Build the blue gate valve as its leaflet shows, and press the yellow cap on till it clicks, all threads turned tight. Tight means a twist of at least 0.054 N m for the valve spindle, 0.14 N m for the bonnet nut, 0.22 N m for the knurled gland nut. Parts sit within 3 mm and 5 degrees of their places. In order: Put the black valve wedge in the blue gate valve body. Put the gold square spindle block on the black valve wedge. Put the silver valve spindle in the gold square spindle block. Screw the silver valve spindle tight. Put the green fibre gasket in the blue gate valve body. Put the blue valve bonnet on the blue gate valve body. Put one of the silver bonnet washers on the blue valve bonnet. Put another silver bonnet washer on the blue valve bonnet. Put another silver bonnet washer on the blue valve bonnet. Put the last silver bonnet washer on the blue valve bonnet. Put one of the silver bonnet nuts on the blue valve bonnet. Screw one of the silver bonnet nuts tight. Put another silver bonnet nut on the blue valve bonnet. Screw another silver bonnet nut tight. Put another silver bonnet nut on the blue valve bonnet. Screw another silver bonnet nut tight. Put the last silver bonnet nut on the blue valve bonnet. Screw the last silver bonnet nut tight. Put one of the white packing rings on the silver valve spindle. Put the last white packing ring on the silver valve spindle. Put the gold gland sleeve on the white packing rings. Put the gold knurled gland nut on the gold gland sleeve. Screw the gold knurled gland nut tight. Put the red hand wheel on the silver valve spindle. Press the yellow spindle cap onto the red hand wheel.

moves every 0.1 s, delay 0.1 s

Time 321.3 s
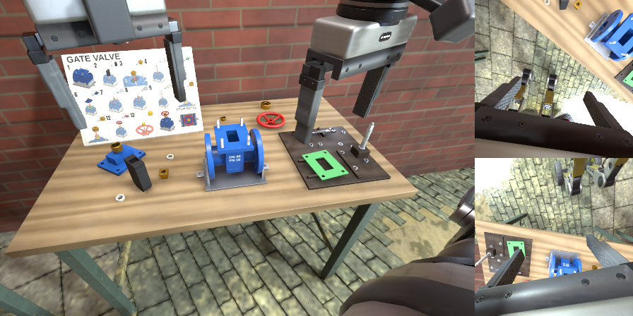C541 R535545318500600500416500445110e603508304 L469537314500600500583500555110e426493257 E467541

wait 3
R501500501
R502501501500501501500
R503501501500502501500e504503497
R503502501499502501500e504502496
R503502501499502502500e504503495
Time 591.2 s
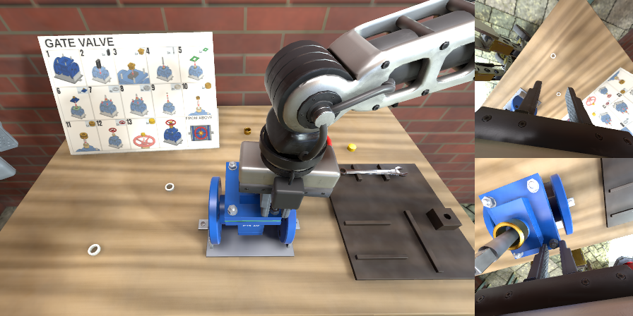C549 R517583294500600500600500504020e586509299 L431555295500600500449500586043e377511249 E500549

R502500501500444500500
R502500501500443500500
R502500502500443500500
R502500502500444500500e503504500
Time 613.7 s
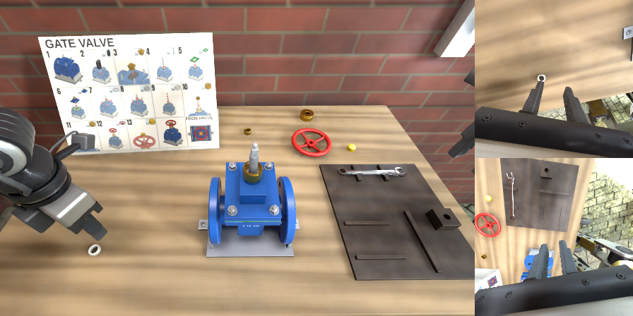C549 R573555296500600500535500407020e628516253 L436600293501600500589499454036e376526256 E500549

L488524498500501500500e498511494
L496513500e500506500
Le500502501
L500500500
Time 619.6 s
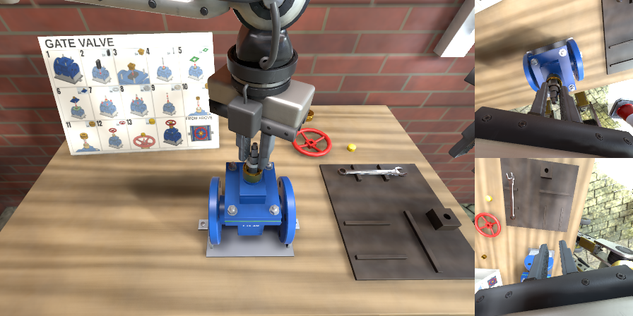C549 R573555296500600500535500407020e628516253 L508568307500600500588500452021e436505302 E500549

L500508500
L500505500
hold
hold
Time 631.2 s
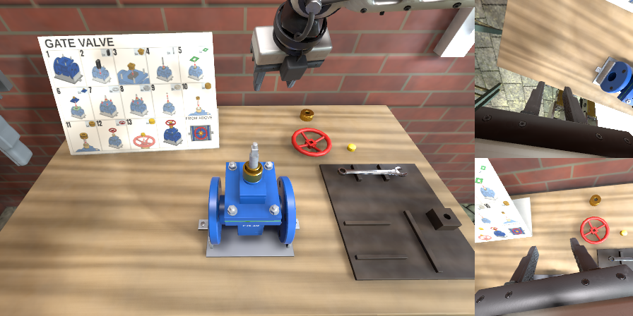C549 R521564356492587549599500517057e589506297 L431555295500600500598500518033e376519252 E500549

R535537539505505501500
R534537539506504500500
R534538539505504500500
R534538539505504500500e497522505
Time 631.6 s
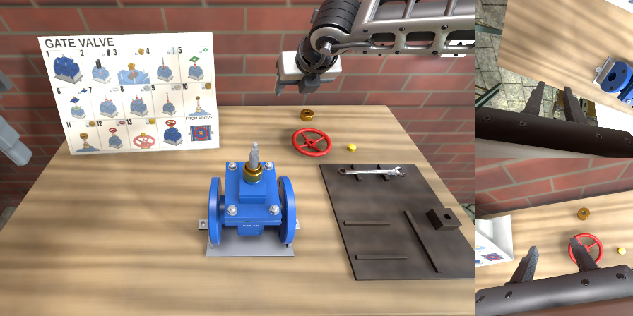C549 R533578371494583555599500511057e592517298 L431555295500600500598500518033e376519252 E500549

R534537539505504501500
R533537538504504500500
R530539535503503500500
R526539531503502500500
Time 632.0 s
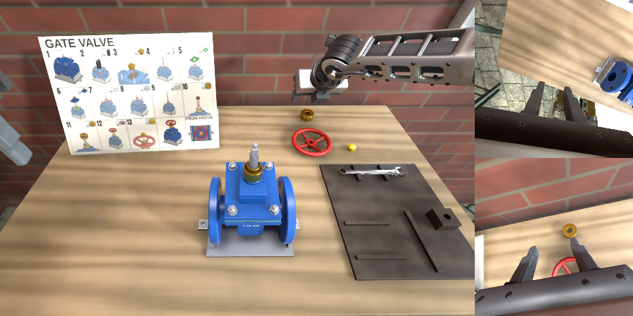C549 R550596391498579561600500504057e590528301 L431555295500600500598500518033e376519252 E500549

R517534521
R508527511
R502515504
hold
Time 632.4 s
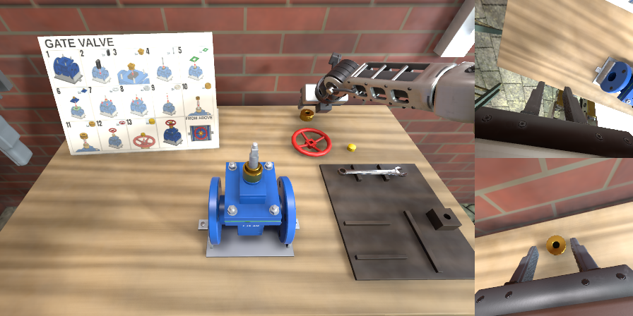C549 R558610400499578563600500502057e583540303 L431555295500600500598500518033e376519252 E500549

hold
hold
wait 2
R499500500
hold
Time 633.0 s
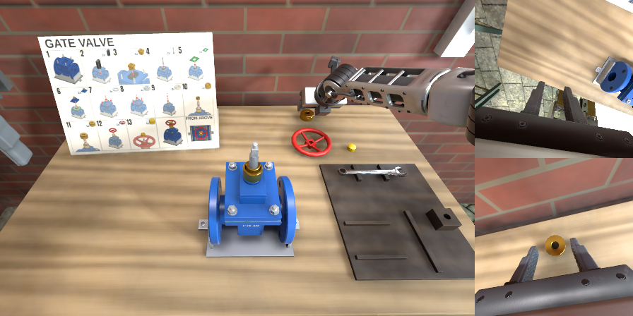C549 R558611400499578563600500502057e582541303 L431555295500600500598500518033e376519252 E500549

hold
hold
R500505502
R500510504
R500514505
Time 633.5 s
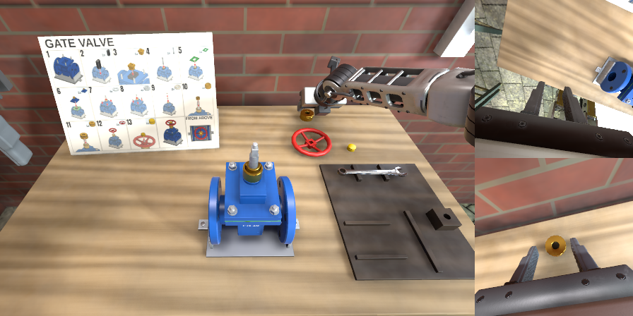C549 R558612401499578563600500502057e581542304 L431555295500600500598500518033e376519252 E500549

R501514506
R500513505
R500510505
R501506504
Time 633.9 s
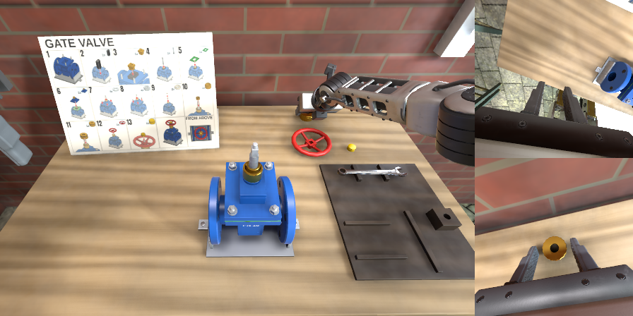C549 R558618403499578563600500502057e576547304 L431555295500600500598500518033e376519252 E500549

R500504502
R500502501
hold
hold
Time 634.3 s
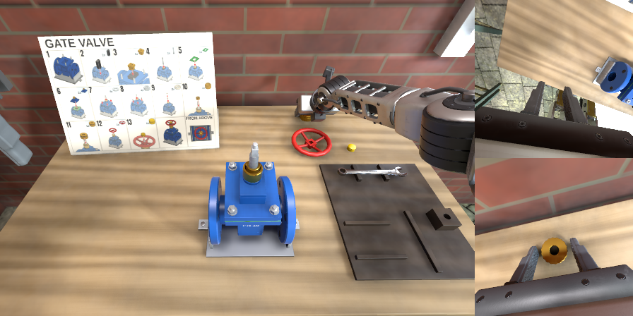C549 R558620404499578563600500502057e573550304 L431555295500600500598500518033e376519252 E500549

R500500500500500500479
hold
hold
hold
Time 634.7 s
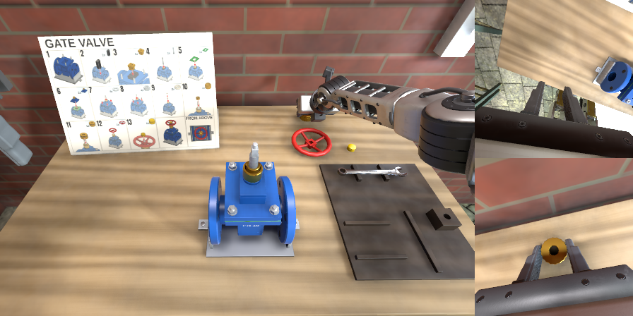C549 R558620404499578563600500502041e573550304 L431555295500600500598500518033e376519252 E500549

hold
R500500500500500500493
R500500500500500500504
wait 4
R499487498
R497475494500501500500
R492468485
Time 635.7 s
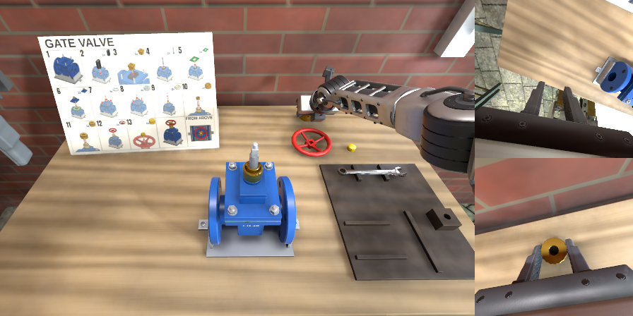C549 R558618403499578563600500502041e574548304 L431555295500600500598500518033e376519252 E500549

R486470474500502500500
R483469466500502500500
R478468459500503500500
R475467455500504500500e518468491
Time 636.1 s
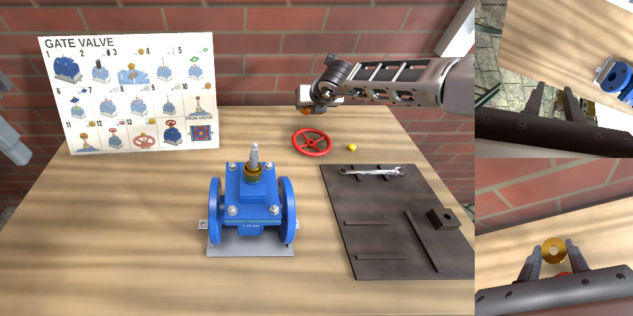C549 R553605394501577563600500499041e587534302 L431555295500600500598500518033e376519252 E500549

R474466453499504500500
R474466453499504500500
R474466453500504500500
R474467452500505500500
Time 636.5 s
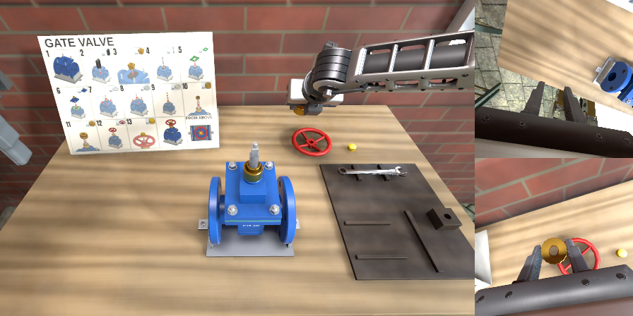C549 R542590374504578563600500494041e594522298 L431554295500600500598500518033e376519252 E500549

R474466453499505500500e495477498
R474467453499505500500e489475500
R474467452499505500500e486477501
R474467452500504500500e483477501
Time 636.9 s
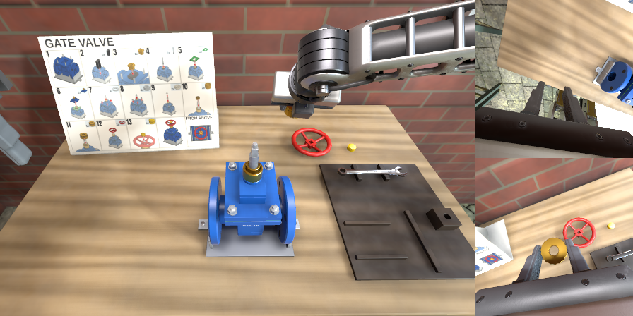C549 R532576353508577563599500486041e592512297 L431555295500600500598500518033e376519252 E500549

R473466453500504500500e479475501
R473466452499504500500e474475501
R473467452499504499500e471475501
R474468452499503499500e468474499
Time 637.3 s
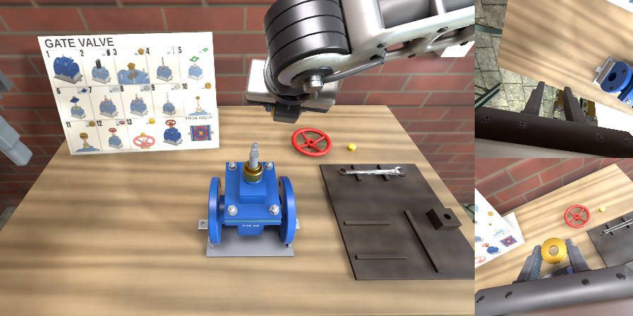C549 R521562333512577562598501480041e584502297 L431555295500600500598500518033e376519252 E500549

R474470453499503500500e466474496
R476478458
R482494469
R489505482
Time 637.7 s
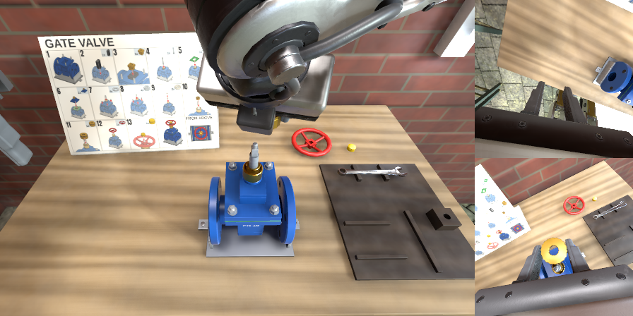C549 R511550313515578561597500476041e571492296 L431555295500600500598500518033e376519252 E500549

R495506492
R498502498500500500500
hold
hold
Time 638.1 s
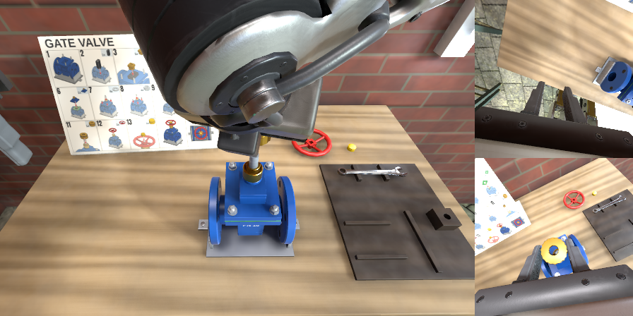C549 R508551308515578561597500476041e566491296 L431555295500600500598500518033e376519252 E500549

R500504500
R500510500
R500519500
R500525500
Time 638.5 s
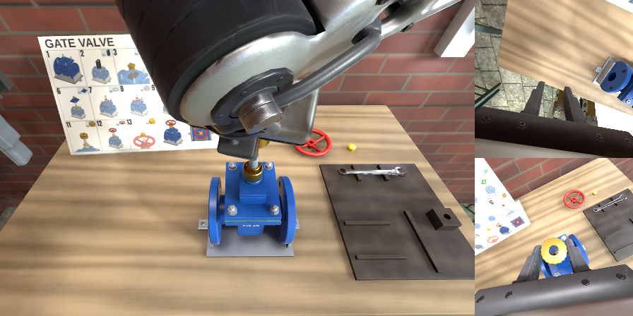C549 R508554309515578561597500476041e566492297 L431555295500600500598500518033e376519252 E500549

R500524500
R500519500
R500513499
R500509500
